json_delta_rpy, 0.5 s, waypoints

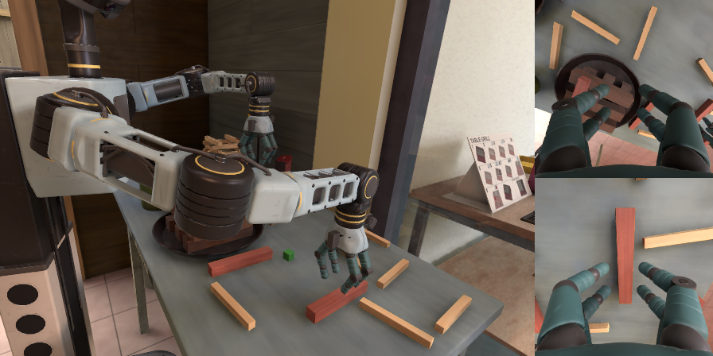R 556 -320 917, 0 0 -100, 32 -95 0, 38, tips 19 -27 131, 19 27 131, -19 27 131, -19 -27 131. L 475 70 1082, 0 0 -100, 69 -72 0, 38, tips 19 27 131, 19 -27 131, -19 -27 131, -19 26 131. Base. Camera 219 -776 1321, 31 90 -32, 95 -31 5

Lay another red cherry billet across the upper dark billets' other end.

{"right": {"position": {"x": 0.3, "y": -0.3, "z": -0.4}, "rotation": {"roll": 0.0, "pitch": -0.2, "yaw": 0.1}, "thumb": {"thumb_x": 0.0, "thumb_y": -0.5, "thumb_z": 0.0}, "index": {"index_x": 0.0, "index_y": 0.1, "index_z": -0.1}, "middle": {"middle_x": 0.0, "middle_y": -0.1, "middle_z": 0.0}, "ring": {"ring_x": 0.0, "ring_y": -0.4, "ring_z": -0.1}}, "left": {"position": {"x": -76.1, "y": -164.7, "z": -122.9}, "rotation": {"roll": -0.6, "pitch": 0.3, "yaw": -24.8}, "grip": 0.33, "thumb": {"thumb_x": 0.0, "thumb_y": -0.2, "thumb_z": 0.5}, "index": {"index_x": 0.0, "index_y": -0.5, "index_z": -0.8}, "middle": {"middle_x": 0.0, "middle_y": -0.5, "middle_z": -0.8}, "ring": {"ring_x": 0.0, "ring_y": 0.3, "ring_z": 0.1}}, "base": {"forward": 0.1, "left": -0.1, "turn_left": 0.0}}
